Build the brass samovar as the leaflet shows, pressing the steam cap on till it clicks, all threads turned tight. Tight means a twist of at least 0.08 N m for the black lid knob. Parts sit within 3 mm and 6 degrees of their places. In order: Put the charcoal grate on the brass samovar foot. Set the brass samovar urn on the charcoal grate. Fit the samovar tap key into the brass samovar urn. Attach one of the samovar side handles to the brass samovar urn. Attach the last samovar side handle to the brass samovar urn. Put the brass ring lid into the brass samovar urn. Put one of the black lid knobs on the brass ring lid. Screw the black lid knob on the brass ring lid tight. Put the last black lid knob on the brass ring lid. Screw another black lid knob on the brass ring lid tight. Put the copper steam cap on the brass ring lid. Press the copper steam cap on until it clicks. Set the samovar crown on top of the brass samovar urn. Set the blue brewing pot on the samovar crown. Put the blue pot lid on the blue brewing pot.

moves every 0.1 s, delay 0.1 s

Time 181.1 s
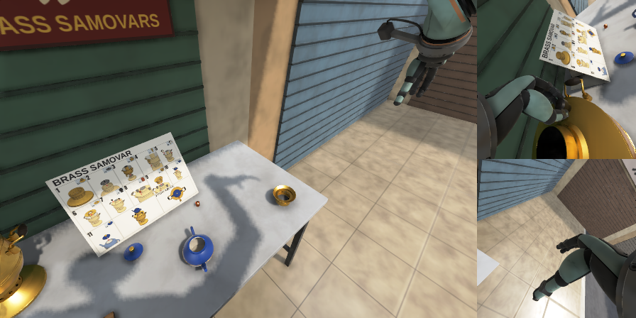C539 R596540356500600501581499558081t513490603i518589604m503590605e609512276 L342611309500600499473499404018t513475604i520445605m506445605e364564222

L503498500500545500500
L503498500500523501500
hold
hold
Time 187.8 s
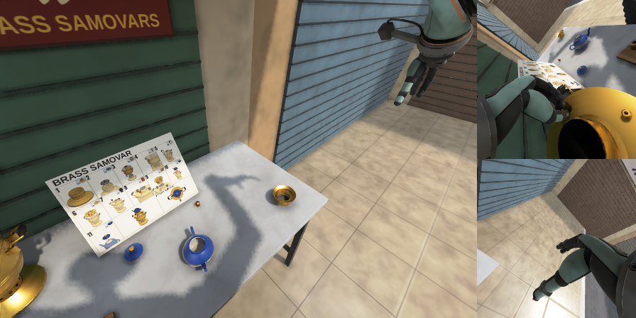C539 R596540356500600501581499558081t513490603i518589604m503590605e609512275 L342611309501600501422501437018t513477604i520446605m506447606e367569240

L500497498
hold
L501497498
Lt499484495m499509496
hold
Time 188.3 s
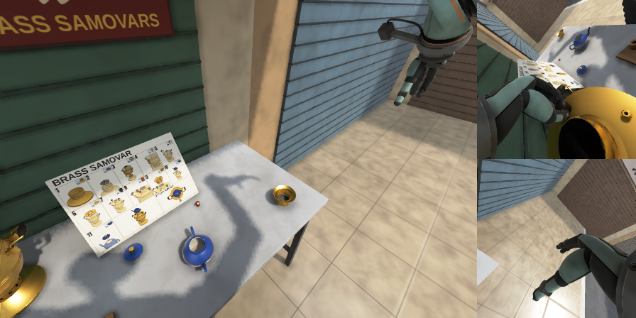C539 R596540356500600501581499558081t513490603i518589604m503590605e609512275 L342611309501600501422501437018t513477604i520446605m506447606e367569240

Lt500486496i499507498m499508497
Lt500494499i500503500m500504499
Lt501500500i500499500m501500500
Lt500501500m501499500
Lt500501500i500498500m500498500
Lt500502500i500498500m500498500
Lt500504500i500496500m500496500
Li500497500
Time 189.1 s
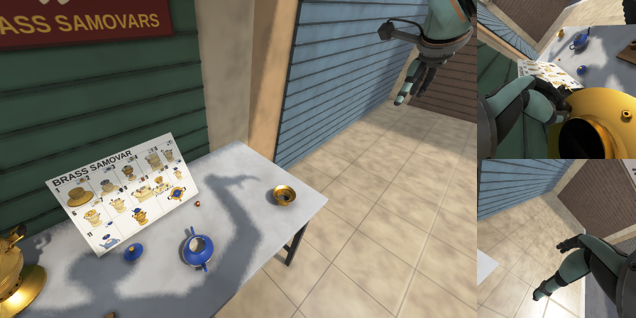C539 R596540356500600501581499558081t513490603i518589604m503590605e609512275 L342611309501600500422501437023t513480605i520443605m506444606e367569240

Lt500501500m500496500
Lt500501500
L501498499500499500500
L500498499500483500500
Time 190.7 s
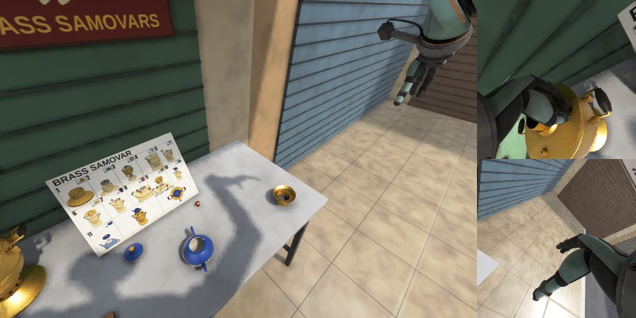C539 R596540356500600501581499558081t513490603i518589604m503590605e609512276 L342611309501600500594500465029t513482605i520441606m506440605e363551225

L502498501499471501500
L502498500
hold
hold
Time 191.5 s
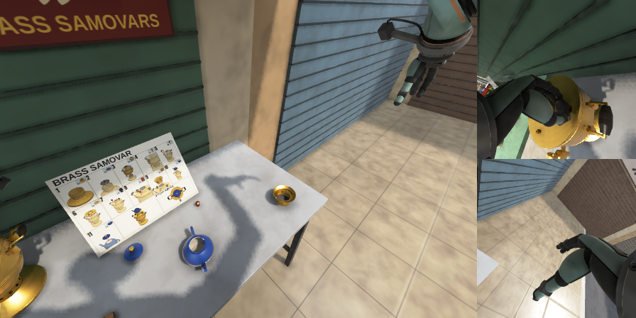C539 R596540356500600501581499558081t513490603i518589604m503590605e609512275 L342611309500600500600500500029t513482605i520441606m506440605e364559234

L501499499
hold
hold
Lt500499500i500501500
Lt500494500i500506500m500505500
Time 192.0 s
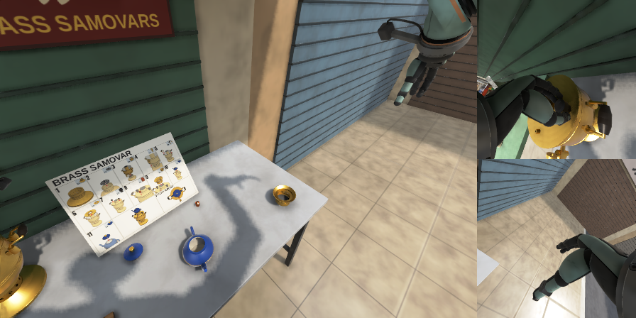C539 R596540356500600501581499558081t513490603i518589604m503590605e609512275 L342611309500600500600500500029t513482605i520441606m506440605e364559234

hold
Lt500495500i500506500m500505500
Lt500499500i500502500m499500500
Lt501493498i499504499m499503499
Lt501487496i499506498m500506498
Lt502483495i498508497m500508497
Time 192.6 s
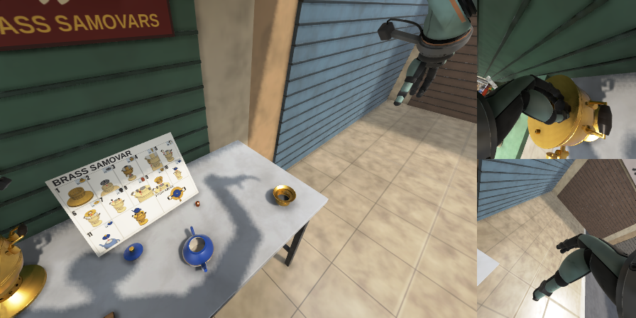C539 R596540356500600501581499558081t513490603i518589604m503590605e609512275 L342611309500600500600500500019t513477604i520446606m505444605e364559234

hold
Li499509497m500508497
hold
L500498499500514500500t501484495
L500498499500536500500
L500498498500549500500
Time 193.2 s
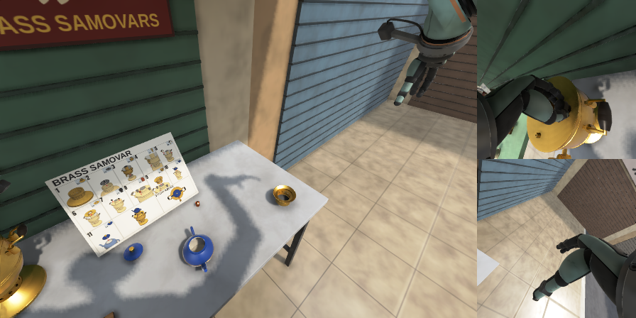C539 R596540356500600501581499558081t513490603i518589604m503590605e609512275 L342611309500600500599500484018t513476604i521447605m506445605e364558232

L501498498500553499500
L501499498500552499500
L501498499501549500500
L500498500501547500500e500504490
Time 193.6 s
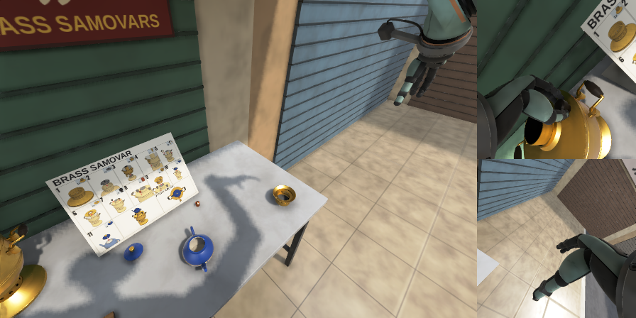C539 R596540356500600501581499558081t513490603i518589604m503590605e609512276 L342611309500600499559499419018t513476604i521447605m506445605e364545221

L498498500501547500500e496540491
L498498499501548500500
L499498498501551500500
L501498499501554499500
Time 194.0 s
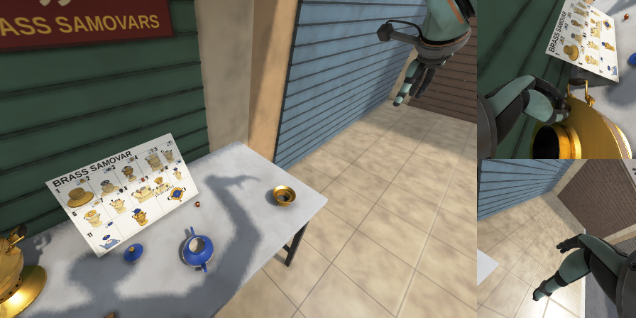C539 R596540356500600501581499558081t513490603i518589604m503590605e609512276 L342612309500600499491499400018t513476604i521446605m506445605e363557218

L502498500500555499500
L502498500500551500500
L501498501500532501500
L500497501
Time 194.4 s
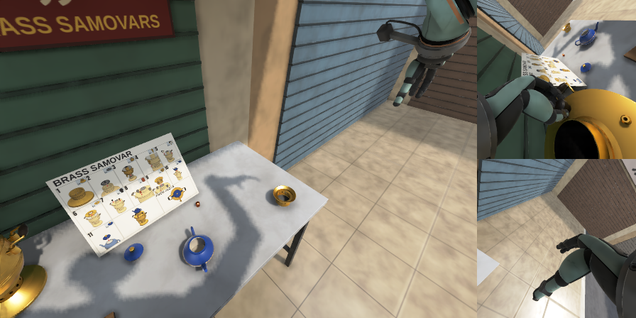C539 R596540356500600501581499558081t513490603i518589604m503590605e609512275 L342612309501600501425501434018t513476604i521446605m506445605e366569237

hold
hold
L501498499
L501498500500500500500
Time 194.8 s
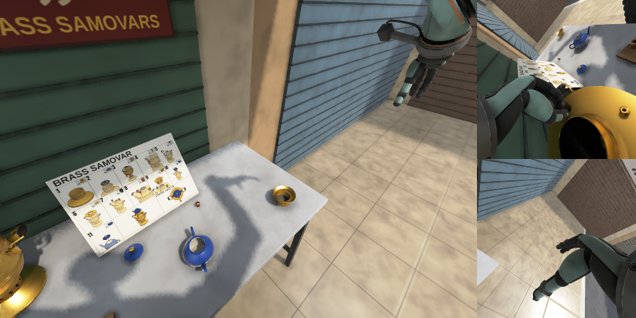C539 R596540356500600501581499558081t513490603i518589604m503590605e609512275 L342612310500600500422500437018t513476604i521446605m506445605e367569241

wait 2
Lt500488496i498507498m499506498
Lt500496499i499502499m500502499
Lt500501500i500499500m500499500
Lt500501500i501499500
Lt500501500i500498500m500498500
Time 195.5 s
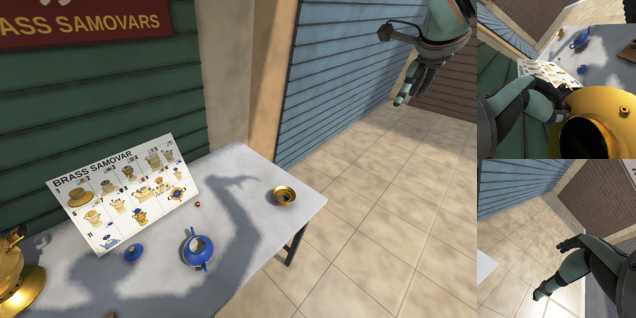C539 R596540356500600501581499558081t513490603i518589604m503590605e609512275 L342612310500600500422500437021t513478605i521445605m506444605e367569241

Lt500502500i500497500m500497500
Lt500503500i500496500m500496500
Lm500498500
Li500498500m500499500
Li499499500
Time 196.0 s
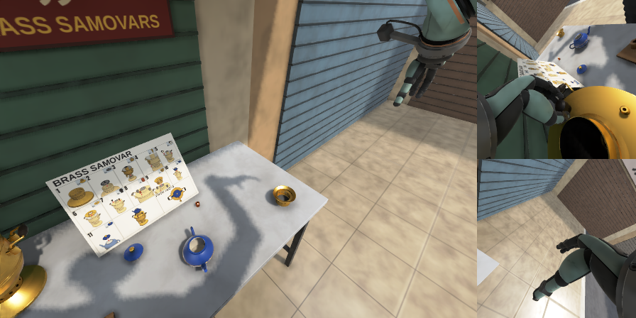C539 R596540356500600501581499558081t513490603i518589604m503590605e609512275 L342611310500600500422500437028t513481605i521441605m506440605e367569241

L501498498500496500500
L500499498500477500500
L500498498500456500500
L500498497500447500500t500501500
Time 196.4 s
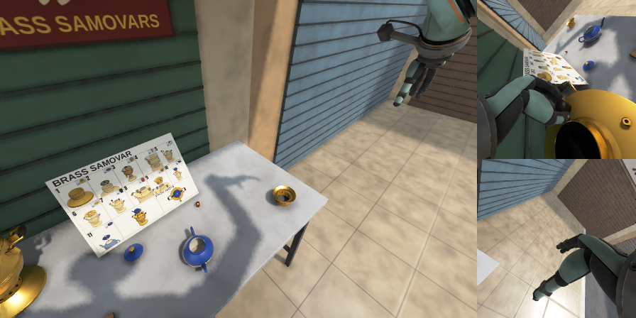C539 R596540356500600500581500558081t513490603i518589604m503590605e609512275 L341612309500600499440499420027t513480604i520440605m506440605e366569235

L501498498501445501500
L502498500501448501500
L503498501501451500500
L503499500501454499500
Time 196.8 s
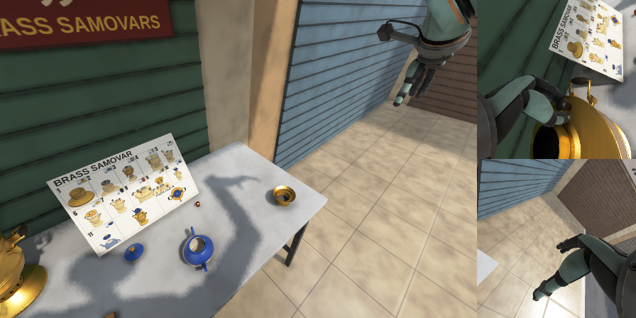C539 R596540356500600501581499558081t513490603i518589604m503590605e609512276 L341612310500600498516499401028t513481604i520440605m506440605e363555219

L503499499501455499500
L501498499501453500500
L499497499501448501500
L499497499501454501500
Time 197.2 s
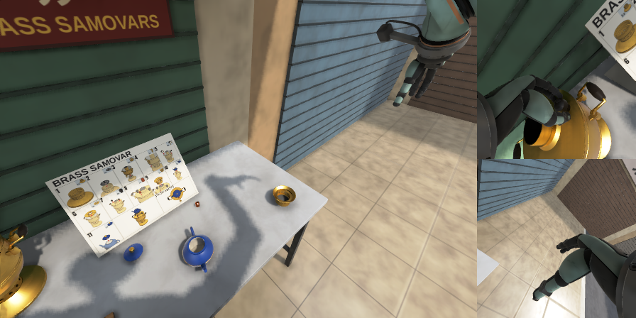C539 R596540356500600501581499558081t513490603i518589604m503590605e609512275 L342612309501600499577499436029t513481604i520440605m506440605e364546221

L501497500501475501500
hold
L501498499499499500500
hold
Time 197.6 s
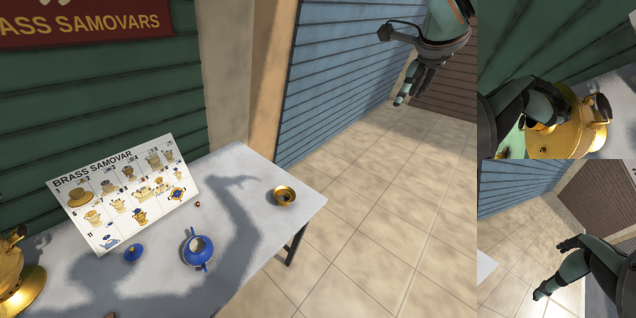C539 R596540356500600501581499558081t513490603i518589604m503590605e609512275 L342611310500600500593500464029t513481604i520440605m506440605e364553226

hold
Lt500495500i500505500m500504500
Lm500505500
Lt500495500i500505500m500505500
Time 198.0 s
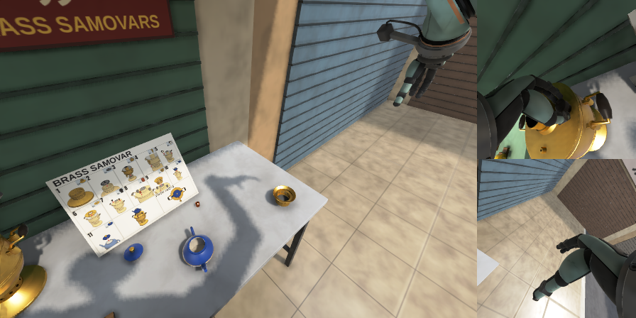C539 R596540356500600501581499558081t513490603i518589604m503590605e609512275 L342611310500600500593500464024t513479604i520442605m506442605e363554227

Lt500498500i500505500m500505500
Lt500496499i499502499m499502499
Lt501490497i499504498m499504498
Lt501483495i499506498m499506497
Li499507498m500507497
Li499508498
Lm500508497
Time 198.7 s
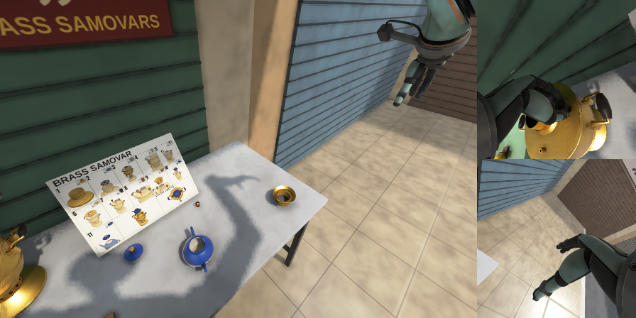C539 R596540356500600501581499558081t513490603i518589604m503590605e609512275 L342611310500600500593500464018t513476604i520445605m505445605e363554227

L500498498500508500500
L500499498500530500500
L501499498500546499500
L502499498500549499500
